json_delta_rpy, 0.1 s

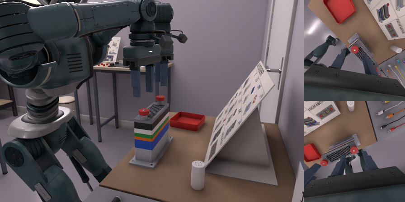R 416 -212 227, 0 0 -100, -35 -94 0, 52. L 438 -63 224, -1 1 -100, 46 -89 -1, 52. Base. Camera 573 -824 393, -20 93 -30, 98 21 -1

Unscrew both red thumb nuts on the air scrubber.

{"right": {"position": {"x": 0.2, "y": -0.2, "z": -0.5}}, "left": {"position": {"x": 0.4, "y": 0.0, "z": -0.8}}}
